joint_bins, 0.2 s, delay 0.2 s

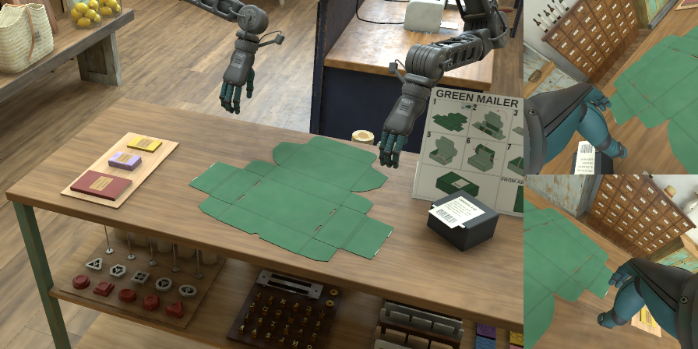R joints 33 65 -94 140 2 -81 97, 251 -204 1029, -17 -2 -99, 98 -14 -16, 63, tips 15 10 125, 21 87 126, 4 90 125, -12 87 122. L joints -23 28 -8 128 17 -71 5, 352 238 1027, -13 8 -99, -94 30 15, 82, tips 15 1 125, 21 -97 126, 4 -96 125, -12 -96 122. Torso joints 614. Base. Camera 1591 337 1776, -78 -28 -57, -34 94 1

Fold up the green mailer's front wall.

128 128 128 128 128 128 128 161 128 125 128 128 130 128 128 128 128 128 128 128 128 128 128 128 128 128 128 222 128 128 128 128 128 128 128 128 128 128 128 128 128 128 128 128
